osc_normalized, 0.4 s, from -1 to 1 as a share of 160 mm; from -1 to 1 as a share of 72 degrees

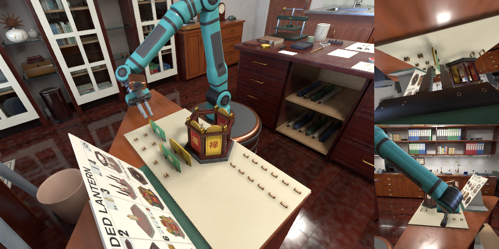R 650 -9 84, 16 75 -64, -98 21 0, 18. Base. Camera 1069 625 546, -59 -55 -58, -65 76 -5

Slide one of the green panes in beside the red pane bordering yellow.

[0.002, -0.002, -0.161, 0.000, 0.000, 0.000, 0.67, 0.000, 0.000, 0.000]
